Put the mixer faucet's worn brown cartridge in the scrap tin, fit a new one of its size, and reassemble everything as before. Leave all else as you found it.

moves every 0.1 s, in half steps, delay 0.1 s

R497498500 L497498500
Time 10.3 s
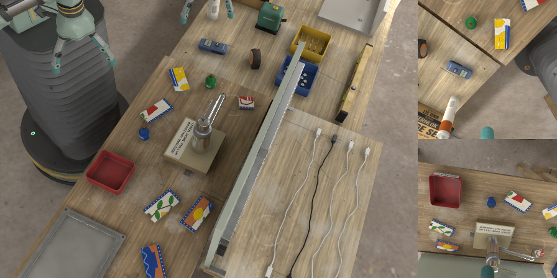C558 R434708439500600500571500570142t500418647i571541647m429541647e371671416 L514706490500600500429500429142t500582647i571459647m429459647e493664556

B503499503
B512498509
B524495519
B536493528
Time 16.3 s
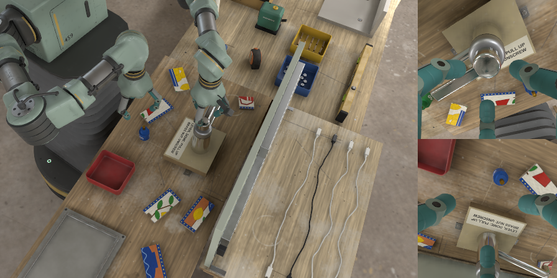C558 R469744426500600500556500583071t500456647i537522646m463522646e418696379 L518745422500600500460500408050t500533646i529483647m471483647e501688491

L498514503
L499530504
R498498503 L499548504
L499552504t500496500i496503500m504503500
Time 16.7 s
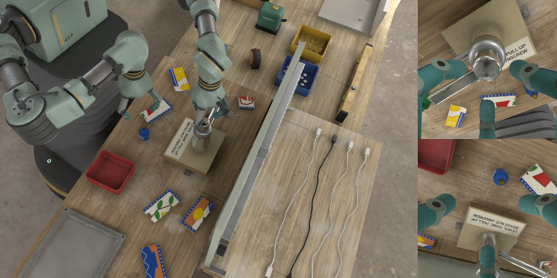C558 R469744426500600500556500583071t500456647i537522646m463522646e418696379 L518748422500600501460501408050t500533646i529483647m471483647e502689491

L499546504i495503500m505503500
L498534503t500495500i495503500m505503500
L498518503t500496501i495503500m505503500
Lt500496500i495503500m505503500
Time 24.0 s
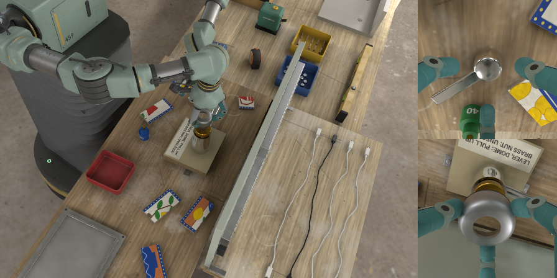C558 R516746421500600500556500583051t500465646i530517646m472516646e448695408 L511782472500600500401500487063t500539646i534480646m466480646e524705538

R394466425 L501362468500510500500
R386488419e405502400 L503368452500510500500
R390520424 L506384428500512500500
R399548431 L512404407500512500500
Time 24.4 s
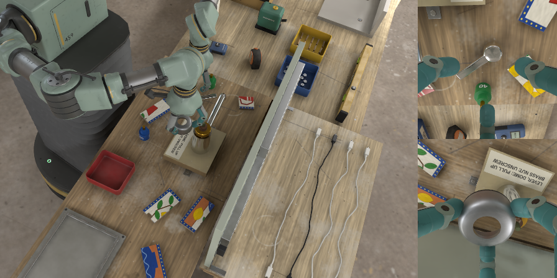C558 R500740408500600500556500583051t500465646i530517646m472516646e434690393 L512759466500600499400500493063t500539646i534480646m466480646e521691536

R417580441 L514434386500512500500
R433602453 L518460374501512498500
R450618466 L518482367501512498500
R464626478 L518496367500510500500
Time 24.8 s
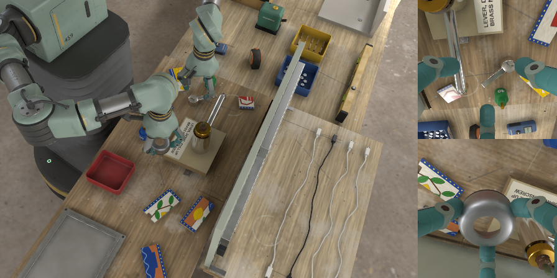C558 R486754399500600500556500583051t500465646i530517646m472516646e419699380 L515748447500600500400500500063t500539646i534480646m466480646e515684520

R475632487 L517504376498510499500
R483632493 L514512393498508499500
R490626497 L510532426498506499500
R493612500 L506552458498504499500
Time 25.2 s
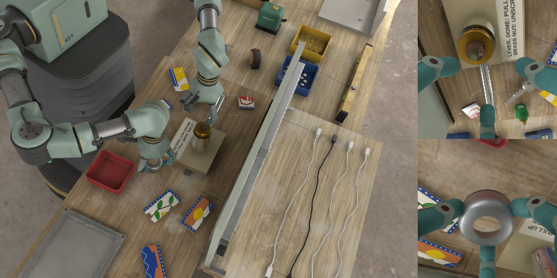C558 R482776396500600500556500583051t500465646i530517646m472516646e415713375 L518750426500600501400500506063t500539646i534480646m466480646e506687498

R496590502 L503566485
R499568504 L501568498t500496500i497502500m503502500
R500544503 L499554504i496503500m504502500
R499530502 L499540504t500495500m504502500
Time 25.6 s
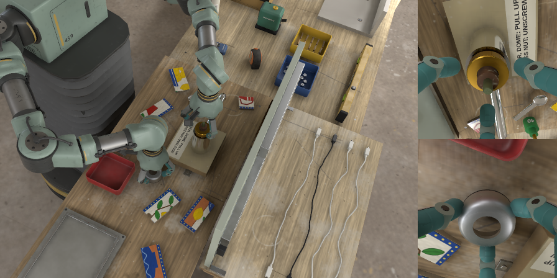C558 R481792395500600500556500583051t500465646i530517646m472516646e414723375 L518760422500600500400500507060t500537646i533481646m467481646e504695491

Lt500495500i496502500m504502500
R498506503t500522492i473484487m526485488 L498508503t500496500i496502500m504502500
Rt500508498i490494497m509494497 Lt500496500i496502500m504502500
Rt500499500i501500500m499500500 Lt500496500i496502500m504502500
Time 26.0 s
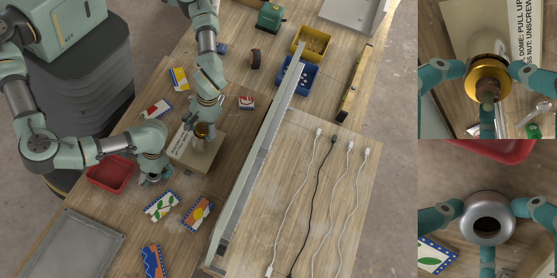C558 R481795395500600500556500583052t500465646i530517646m472516646e414726375 L518764422500600500400500507049t500532646i528484646m471483646e505698491

Rt500498500i502501500m498501500 Lt500498500i496502500m499500500
R499500502t500497500i502501500m498501500 Lt500501500i499501500
Rt500496500i503502500m497502500 Lt500490496i488507495m513508495
Rt500493500i506504500m492505500 Lt500479491i476514488m527516487
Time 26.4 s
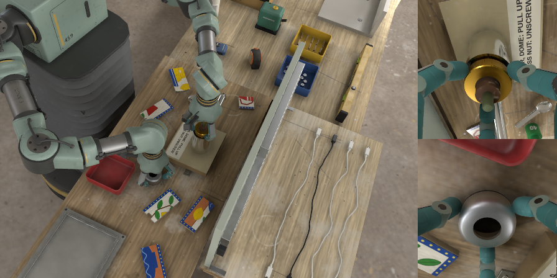C558 R481795395500600500556500583058t500462646i533519646m469518646e414726375 L518764422500600500400500507047t500531647i526485647m471483647e505698491

Rt500495500i505503500m493504500 Lt500471486i468519480m535520480
Lt500472487i469518481
Lm533520481
Lm532520481
R500494503
hold
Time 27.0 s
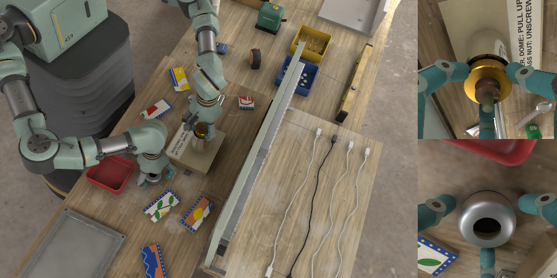C558 R481795395500600500556500583071t500457646i538522646m463522646e414726375 L518765422500600500400500507042t500529646i524486646m474484646e505698491

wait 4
L499496504
L501494506
hold
hold
R498476503 L501494506500476500500
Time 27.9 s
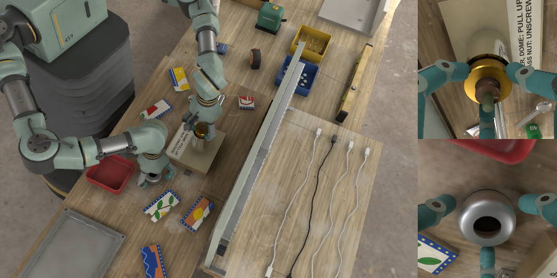C558 R482795395500600500556500583071t500457646i538522646m462522646e414726375 L518765422500600500400500507042t500529646i524486646m474484646e505698491

R498456503 L501494506500450500500
R499426502 L501494506500412500500
R499410502 L499494504498384499500
R502398501 L498494506500364500500m531521481
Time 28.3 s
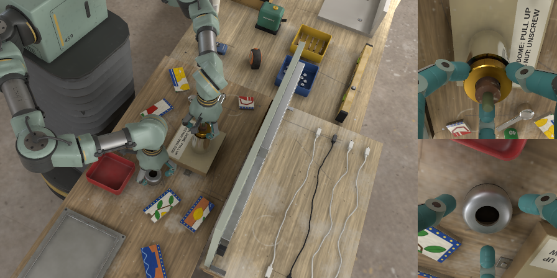C558 R481788395500600500556500583071t500457646i538522646m462522646e414723375 L518765422500600500403500477042t500529646i525487646m474484646e505698491

R499396502 L498494506500356500500
R500396500 L498494506500356500500
R501396496t500504500i497498500m503498500 L498494506500356500500
R502396491t500512500i490494500m510494500 L496494505500356500500
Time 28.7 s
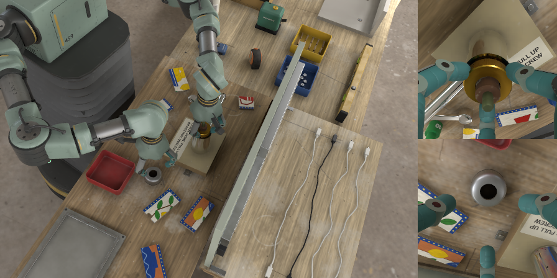C558 R482771395500600500556500583071t500457646i538522646m462522646e414712375 L519765422500600500451500413042t500529646i525487646m474484646e505698492

R502398487i490494500 L496494505500356500500e499516494
R504404478t500512500i490494500m510494500 L496494505500356500500
R505414469t500502499i497498499m503498499 L496494505500356500500
R506438468t500511497i486492495m514492495 L496494502500356500500
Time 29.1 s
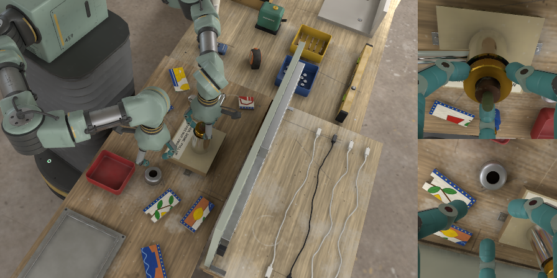C558 R482754392500600500556500583045t500470646i527515646m473516646e414702376 L519764422500600500531500405042t500529646i525486646m474484646e506700492

R505462469t500503500i496498500m503498500 L496494502500356500500
R501482481 L496494502500356500500
Rt500505499i493496498m507496498 L496494502500356500500
R500496500t500499501i501501501m499501501 L496494502500356500500
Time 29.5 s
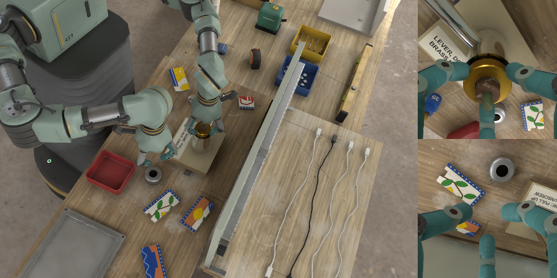C558 R483748387500600500556500583035t500474646i522512646m478513646e414696377 L519764423500600500591500459042t500529646i525486646m474484646e506701492

L496494502500356500500
Ri505503502 L497494500500356500500
L497494500500356500500
L499494502500356500500i468517481m530522481
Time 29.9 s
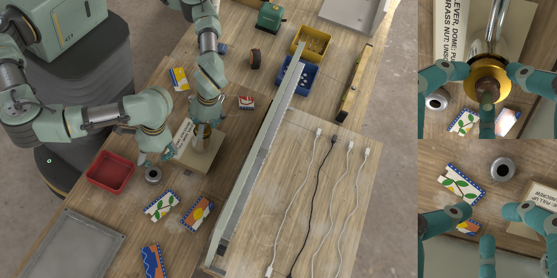C558 R484748386500600500556500583036t500474647i522513646m478513646e414696377 L518764423499600500592500540042t500529646i525487646m474484646e507702492

L499494502500356500500e499522494
L499494502500354500500
L500494500498358499500t500479491i475514487m524517487
L500494503498378499500t500493498i491505497m509506497
